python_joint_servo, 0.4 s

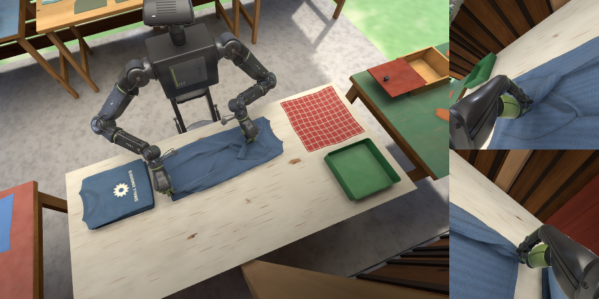R joints 17 56 -40 114 8 -52 60, 495 -275 46, 30 0 -95, 95 0 30, 0, tips 14 41 124, 24 49 125, 6 51 126, -10 43 56, -22 42 51. L joints 14 40 -44 134 0 -99 71, 376 195 55, 6 2 -100, -94 -34 -7, 0, tips 13 -41 125, 24 -49 125, 6 -50 125, -10 -43 56, -22 -42 51. Torso joints 441. Base. Camera 879 -86 1138, -42 12 -90, 35 94 -4
right.servo_j([0.297, 0.974, -0.702, 1.998, 0.136, -0.899, 1.043])
right.gripper.move(0.000)
right.move_thumb(0.014, 0.041, 0.124)
right.move_index(0.024, 0.049, 0.125)
right.move_middle(0.006, 0.051, 0.126)
right.move_ring(-0.010, 0.043, 0.056)
right.move_little(-0.022, 0.042, 0.051)
left.servo_j([0.249, 0.695, -0.775, 2.342, -0.005, -1.733, 1.240])
left.gripper.move(0.000)
left.move_thumb(0.013, -0.041, 0.125)
left.move_index(0.024, -0.049, 0.125)
left.move_middle(0.006, -0.050, 0.125)
left.move_ring(-0.010, -0.043, 0.056)
left.move_little(-0.022, -0.042, 0.051)
torso.move(0.441)
base.move(0.000, 0.000, 0.000)

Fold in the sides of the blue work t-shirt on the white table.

right.servo_j([0.278, 0.987, -0.722, 2.001, 0.084, -0.879, 1.090])
right.move_thumb(0.021, 0.080, 0.102)
right.move_index(0.019, 0.033, 0.116)
right.move_middle(0.004, 0.031, 0.113)
right.move_little(-0.021, 0.041, 0.051)
left.servo_j([0.193, 0.689, -0.809, 2.341, -0.082, -1.731, 1.287])
left.move_thumb(0.021, -0.080, 0.102)
left.move_index(0.017, -0.030, 0.116)
left.move_middle(0.004, -0.032, 0.113)
left.move_little(-0.022, -0.041, 0.051)
